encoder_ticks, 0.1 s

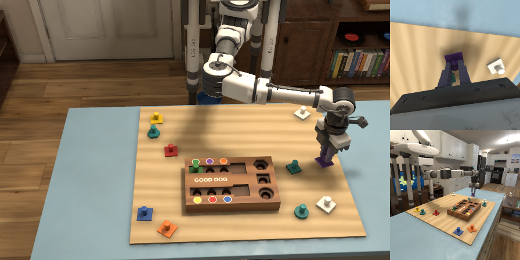R joints 21 96 -90 98 95 -89 -33, 704 246 83, 1 1 -100, 94 33 1, 17. Torso joints 610. Base. Camera 1590 -194 1093, -71 2 -71, 3 100 0
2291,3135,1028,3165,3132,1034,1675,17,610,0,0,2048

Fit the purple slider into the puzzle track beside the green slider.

2370,3148,1042,3208,3146,1022,1681,7,611,0,0,2048
